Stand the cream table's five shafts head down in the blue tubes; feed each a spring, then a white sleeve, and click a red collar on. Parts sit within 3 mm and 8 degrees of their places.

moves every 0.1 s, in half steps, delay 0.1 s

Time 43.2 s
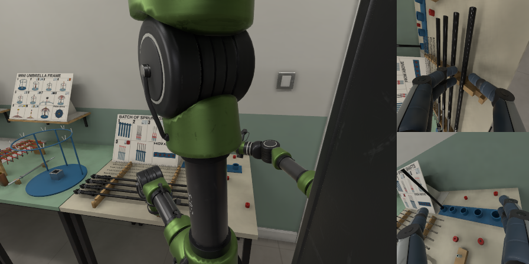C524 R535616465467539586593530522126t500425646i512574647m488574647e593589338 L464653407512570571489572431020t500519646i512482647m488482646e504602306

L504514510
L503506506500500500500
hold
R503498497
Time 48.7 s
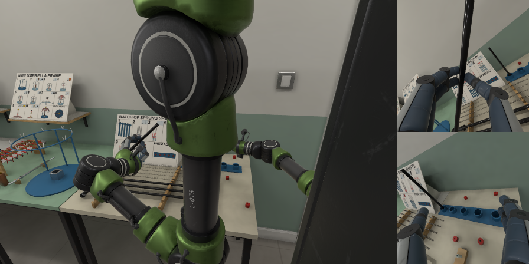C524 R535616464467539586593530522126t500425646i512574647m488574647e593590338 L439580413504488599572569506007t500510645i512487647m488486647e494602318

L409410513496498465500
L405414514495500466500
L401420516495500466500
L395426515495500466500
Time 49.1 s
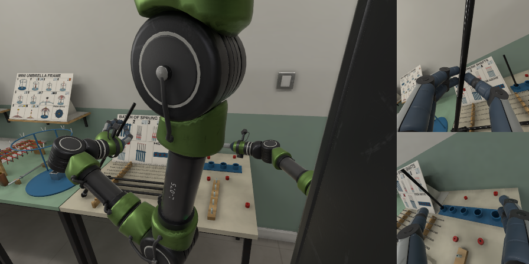C524 R535616465467539586593530522126t500425646i512574647m488574647e594590338 L424565416500490599585553505007t500510645i512487647m488486647e476599327

L392432515495500466500
L389436515495500466500
L389444515496500467500
L404454513496498470500
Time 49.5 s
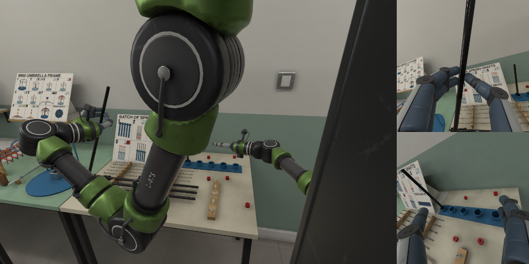C524 R535616465467539586593530522126t500425646i512574647m488574647e594590338 L405555419499493600593536503007t500510645i512487647m488486647e457591333

L423466510497498477500
L453480504497498486500
L477488500
hold
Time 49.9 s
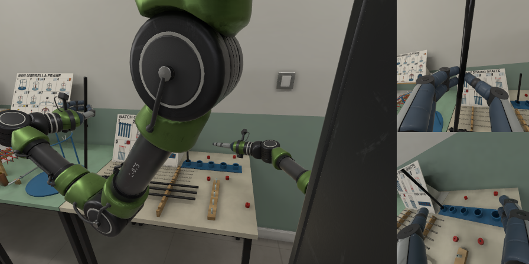C524 R535616465467539586593530522126t500425646i512574647m488574647e594590338 L393550421498496600597524503007t500510645i512487647m488486647e449586336

hold
hold
L499496499
L497492500499500499500
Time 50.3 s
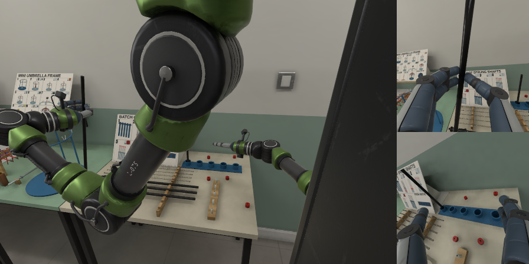C524 R535616464467539586593530522126t500425646i512574647m488574647e594590338 L392550421498496600597523503007t500510645i512487647m488486647e449586336

L494484500500500497500
L493476501499500496500
L489466503500498494500
L487458504500498492500
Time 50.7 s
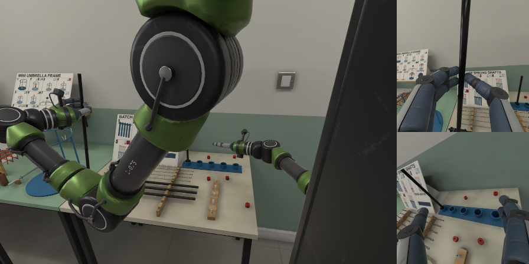C524 R535616465467539586593530522126t500425646i512574647m488574647e594590338 L391547422497497600598521503007t500510645i512486647m488487647e447584337

L489450508500496492500
L491442511500496489500
L500438517500496489500
L511440520499498487500
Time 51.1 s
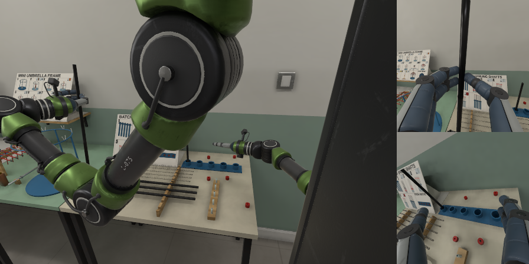C524 R535616465467539586593530522126t500425646i512574647m488574647e594590338 L389539424495497600599515505007t500510645i512486647m488487647e443581339

L526444527500498489500
L543452533499498490500
L562462540500498492500
L579470544500498492500
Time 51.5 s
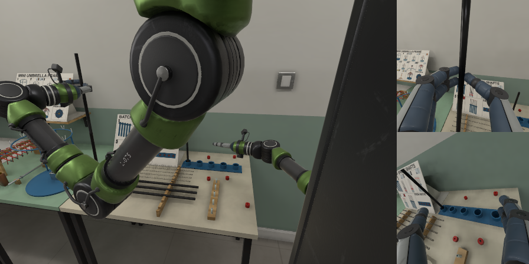C524 R535616465467539586593530522126t500425646i512574647m488574647e594590338 L395531430494498600599509506007t500510645i512486647m488487647e444580342

L594480548
L605488551500500494500
L615494553
L621498555500500497500
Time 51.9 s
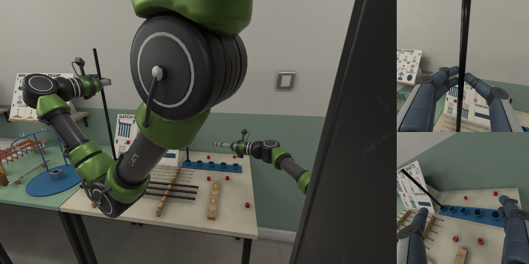C524 R535616465467539586593530522126t500425646i512574647m488574647e594590338 L411528439493499600600506507007t500510645i512486647m488486647e452584346

L627500556500500497500
L628500557501500496500
L628502557
L627502556500500497500
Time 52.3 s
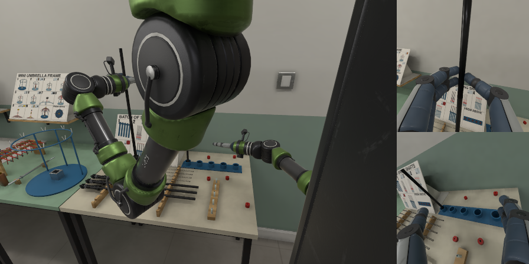C524 R535616465467539586593530522126t500425646i512574647m488574647e594590337 L431529449493499600600504507007t500510645i512486647m488486647e463589349

L625502557500502497500
L624504558500502497500
L622506560500502497500
L618506561500502497500
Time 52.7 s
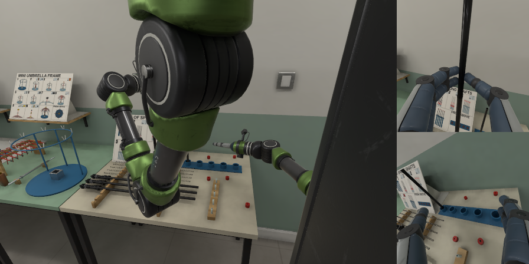C524 R535616465467539586593530522126t500425646i512574647m488574647e594590337 L451530459493500600600502507007t500510645i512486647m488486647e473591352

L615506561500502497500
L612508564
L608512565500504497500
L604512567
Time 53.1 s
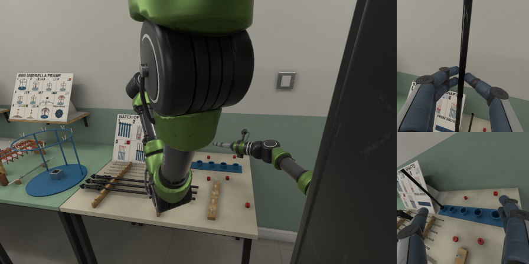C524 R535616465467539586593530522126t500425646i512574647m488574647e594590337 L470532470494500600600501506007t500510645i512486647m488486647e481591356

L597512565500506500500
L591512565
L583512562500504500500
L573512558500504500500
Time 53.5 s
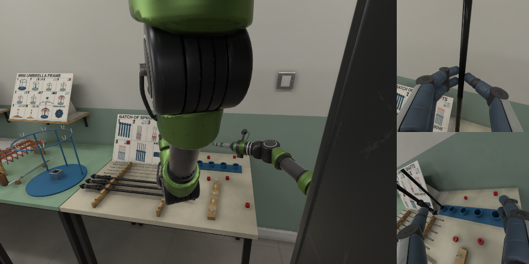C524 R535616465467539586593530522126t500425646i512574647m488574647e594590337 L485534481496500600600500504007t500510645i512486647m488486647e486590361

L562510549501504499500
L552508542500504500500
L541508530500504500500
L531504523
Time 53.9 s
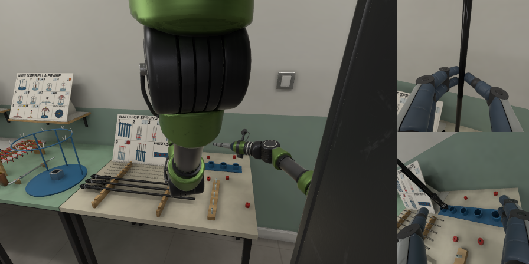C524 R535616465467539586593530522126t500425646i512574647m488574647e593590337 L494536489499500600600500501007t500510645i512486647m488486647e489588365

L520502514
L514500509
hold
hold
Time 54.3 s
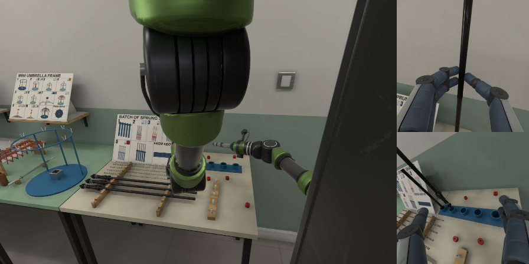C524 R535616465467539586593530522126t500425646i512574647m488574647e594590337 L496537491499500600600500501007t500510645i512486647m488486647e490587366

hold
hold
hold
hold
hold
